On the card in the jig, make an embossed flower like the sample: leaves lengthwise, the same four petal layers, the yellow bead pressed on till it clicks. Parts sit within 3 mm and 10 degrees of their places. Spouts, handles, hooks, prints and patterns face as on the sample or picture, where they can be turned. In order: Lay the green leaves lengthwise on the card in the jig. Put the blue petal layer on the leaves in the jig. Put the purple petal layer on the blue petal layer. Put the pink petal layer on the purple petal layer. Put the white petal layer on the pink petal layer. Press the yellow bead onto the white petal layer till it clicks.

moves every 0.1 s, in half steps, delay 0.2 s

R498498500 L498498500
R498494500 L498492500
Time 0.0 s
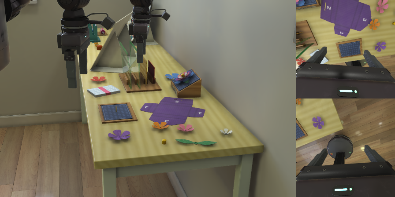C521 R457580493500600500493500400110e411500434 L496591594500600500494500400110e430508628

R496480499e504482503 L496480499e505484495
R496464499e504464503 L496464499e505466495
R496458499e504458503 L496458499e505460495
R496464499e506462503 L496462499e507464495
R498474500e506474503 L498474500e507476495
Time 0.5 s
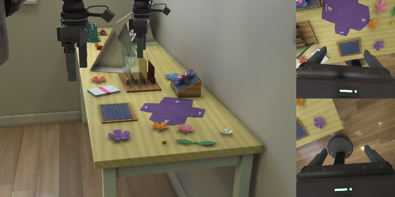C521 R457572493500600500493500400110e411493435 L496583594500600500494500400110e430501628

hold
hold
hold
hold
hold
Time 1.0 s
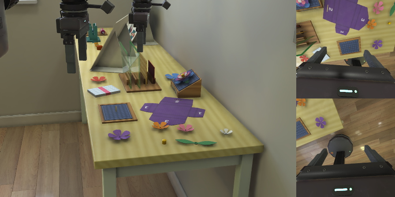C521 R457570493500600500493500400110e411490435 L496582594500600500494500400110e430498628

B502501501
B508505503
R500500500 B518511506
B528516509
B536520511
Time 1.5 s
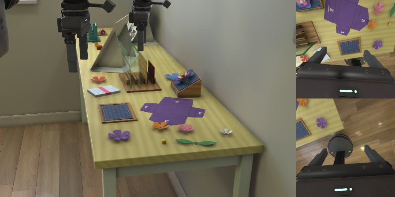C521 R462570496500600500495501400110e416490437 L500581598500600500495500400110e434498630

B539522512
B538522512
B533520511
B526516508
B516510505
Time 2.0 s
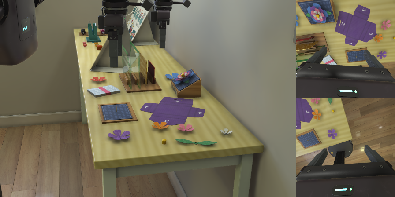C521 R485570512499600500499500400110e441490450 L518582615499600500499500400110e450498645

B506503502
hold
hold
hold
hold
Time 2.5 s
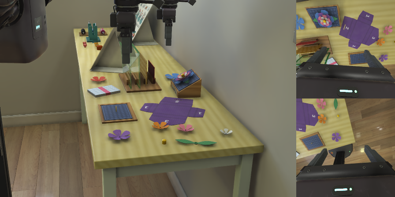C521 R487570514500600500500500400110e446490453 L520581617500600500500500400110e453498648

hold
hold
hold
L494496497
hold
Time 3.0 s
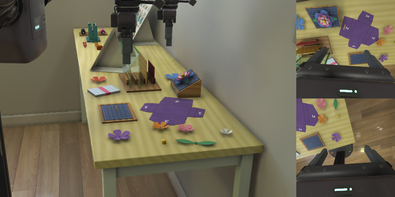C521 R488570515500600500500500400110e446490453 L521582618500600500500500400110e453498648

R500502500500500500460 L498498502
R512514502500500500460e508496514 L495500515
R526528505500502500460e514494523 L490500531
R543544510500504498500e530506532 L485498548
R557560513500504498500 L482498560
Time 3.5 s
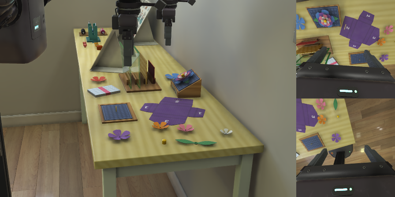C521 R491573515499600500499500400110e448489456 L520582621500600500500500400110e452498649

R563568512500504498460 L486498550
R567570511500504498460 L489500535
R567572511500504498460 L493498515
R565572511500504500500e550554545
R565570513500504498500e551568543
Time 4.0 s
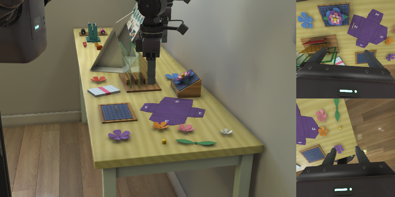C521 R509592519500600500495500400043e461498466 L517582633500600500500500400110e447500655

R565570513500504498500e546574544
R565570513500506498500
R565570513e535572560
R563572512502504498500
R557576509502504498500
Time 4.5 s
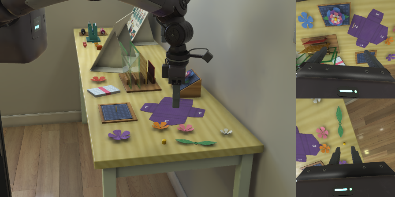C521 R530615523500600500490500400031e472516480 L517582632500600500500500400110e447499655

R547578507500504498500e514586572
R535578507500504498500e510586573
R520566504500504500500e498570563
R508542502e496552540 Le508504491
R498518498500502498500e496530520
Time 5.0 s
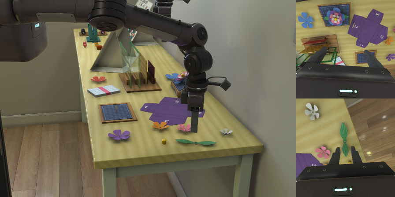C521 R540635525499600500487500401031e476536497 L517582633500600500500500400110e447500656

hold
hold
hold
hold
hold
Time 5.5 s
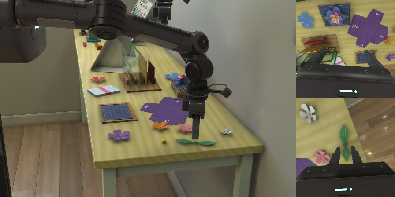C521 R541636525500600500486500401031e475539498 L517581632500600500500500400110e447499655

R493498496
R491496496 L494496497
hold
hold
hold
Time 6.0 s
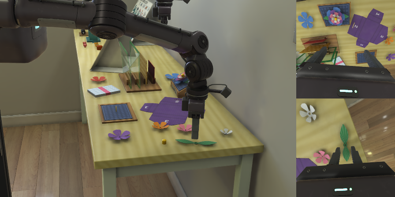C521 R540636525500600500486500401031e475539497 L517581632500600500500500400110e447499655

R498518498
R500536498
R498536498
R496526497
R494512497
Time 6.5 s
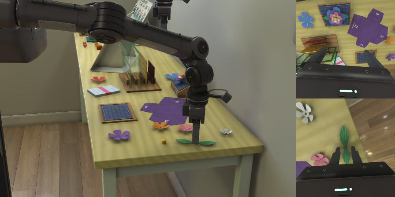C521 R541642525500600500486500401031e474544502 L517581632500600500500500400110e447499655

R494504497
hold
hold
R494502497500500500479
R494500497
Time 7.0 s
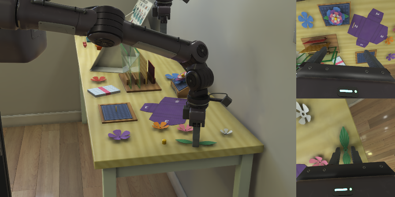C521 R541643525500600500486500401031e474546504 L517581632500600500500500400110e447499655

hold
hold
hold
hold
hold
hold
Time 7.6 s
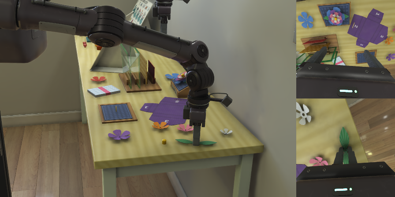C521 R542643525500600500486500401013e474546504 L517581632500600500500500400110e447499655

R493500496500500500497
R493500496500500500506
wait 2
R493482496
R491464496
R488440498
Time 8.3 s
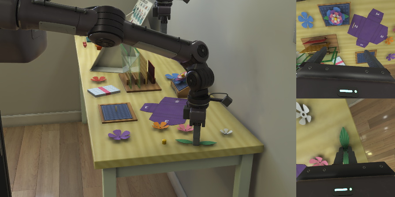C521 R541642525500600500486500401013e474544503 L517581632500600500500500400110e447499655

R482426500500498500500
R459436510
R437458522502498502500e499460451
R430478527502496502500
R456492518500498500500
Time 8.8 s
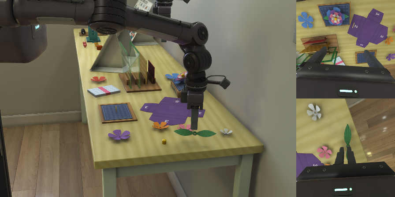C521 R534627528500600500488500401009e475531488 L517581632500600500500500400110e447499656

R485500505
hold
hold
hold
hold
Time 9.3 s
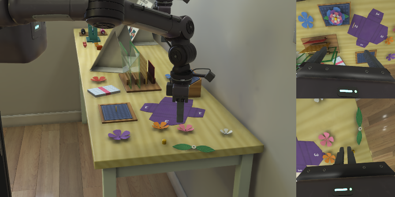C521 R529626531500600500488500401009e475530485 L517581632500600500500500400110e447499655

hold
hold
hold
hold
hold
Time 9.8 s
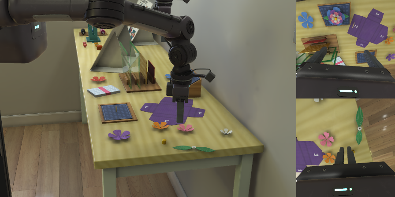C521 R528626531500600500488500401009e475530485 L517581632500600500500500400110e447499655

hold
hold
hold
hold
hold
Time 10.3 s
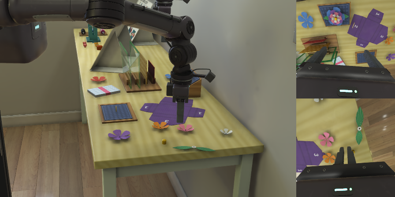C521 R528626531500600500488500401009e475530485 L517581632500600500500500400110e447499655

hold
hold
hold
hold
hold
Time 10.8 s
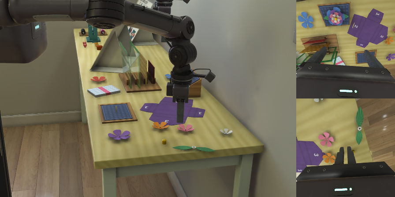C521 R528626531500600500488500401009e475530485 L517581632500600500500500400110e447499655

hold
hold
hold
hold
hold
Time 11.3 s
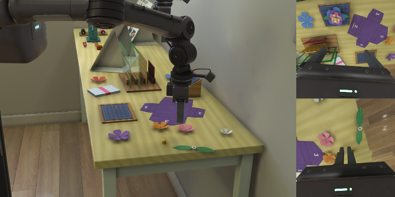C521 R528626531500600500488500401009e475530485 L517581632500600500500500400110e447499655

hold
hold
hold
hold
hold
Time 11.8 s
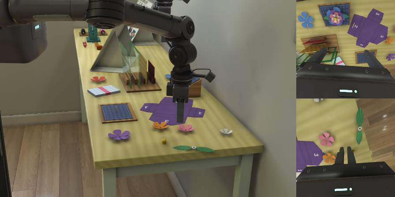C521 R528626531500600500488500401009e475530485 L517581632500600500500500400110e447499655

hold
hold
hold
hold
R505496485500500500522
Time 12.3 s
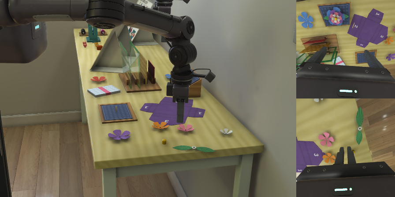C521 R528626531500600500488500401009e475530485 L517581632500600500500500400110e447499655

R516496471
R528498452
R534502441
R533520445500502500500
R525540458
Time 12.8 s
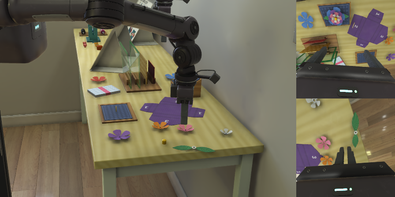C521 R535626521500600500488500401024e475531484 L517581632500600500500500400110e447499655

R511540478
R500530492
R496516497
hold
hold
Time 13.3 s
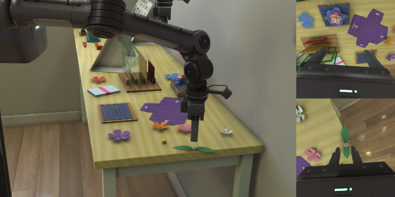C521 R538635516500600500488500401031e475537487 L517581632500600500500500400110e446499656

hold
R496516497504502499500
R497532495509502498500
R497534495511500498500
R498524498511500498500
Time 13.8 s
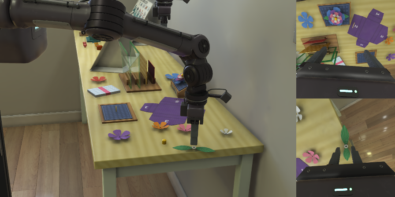C521 R538639516500600503487503401031e475539485 L517581633500600500500500400110e447499655

R496512499
R496502499
hold
R496498499502500500497
R496498497502500500496
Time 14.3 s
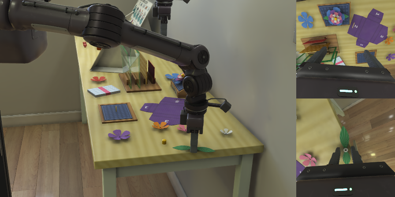C521 R539642516501600508487508401031e474542483 L517581632500600500500500400110e447499655

hold
hold
R496498499500500500497
hold
R494498499500500500497
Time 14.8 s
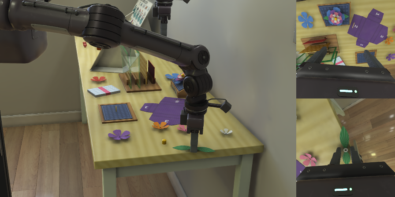C521 R539642516501600508487508401024e474542483 L517581632500600500500500400110e447499655

hold
R496498497500500500497
hold
R496498499500500500497
hold
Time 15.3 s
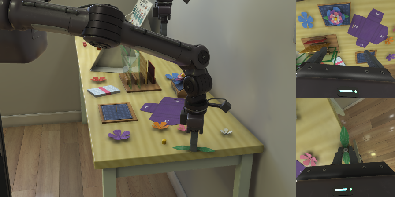C521 R539642516501600508487508401018e474542483 L517581632500600500500500400110e447499655

R496498497500500498497
hold
R496498497500500500497
hold
hold
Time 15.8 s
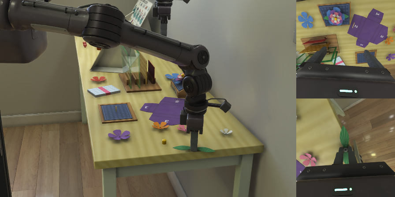C521 R539642516501600508487508401013e474542483 L517581632500600500500500400110e447499655

R492478500500500500508
R487458504504500499500e502472480 L497498495498500500460
R486454509515496495500 L496502479492502498460
R481460513528492491500 L496510460486504497460
R480462517534490490500 L496516438477506493500
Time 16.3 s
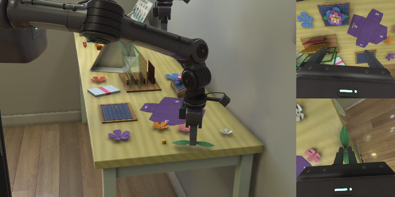C521 R537634518504599516490516402014e473537476 L517582630500600496499496400105e446499656

R478460520536490491500 L495520422469506492460
R475460526535490488500 L493520421467508492460
R472460527535490488500 L495518424465508491472e494534521
R468460528534490490500 L494516425465508493500e494534519
R468460528534492490500 L494516425465508493500e497536518
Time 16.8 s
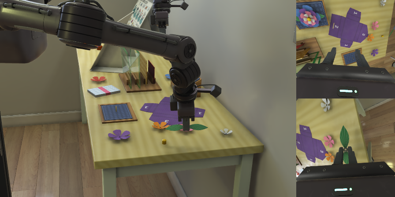C521 R530624524510587548502548412014e464537454 L516588609506594467491467406041e444508663

R466462530536492491500 L496516428465508491500e497538516
R465462532537490489500 L497512430463508491500e497540514
R465462532535490488500 L495510434463508493500
R465462532535490488500 L496508438465508491500
R465466534534490490500e475518481 L495508440465508491500
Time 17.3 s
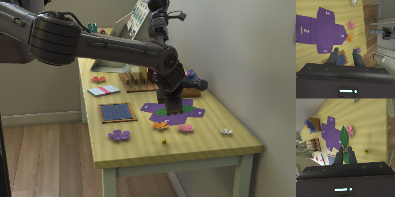C521 R521613533513565575515573433014e453542441 L515592590508577437481439423041e442518668

R465466534534490490500e480518486 L495506442465508491500
R467468534534490490500 L496504446465508491500
R469470533535492488500 L496504448465508491500
R469472533535492488500 L495502452465508493500
R471474531534490490500 L495500454465508493500
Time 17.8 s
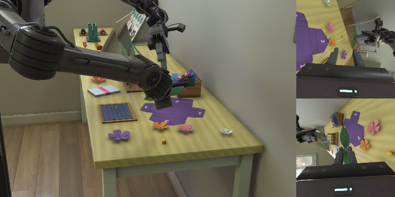C521 R512604543510536593528588462014e446548436 L515593574507551415470420449041e442529669

R475474532535490488500 L496500456465508491500
R480476531535490488500 L496498458465508491500
R482480529534490490500 L495496462465508491500e520546480
R485484526534492490500 L496494467467508493500e521542478
R490486520528494491500 L497494475474506495500e516540479
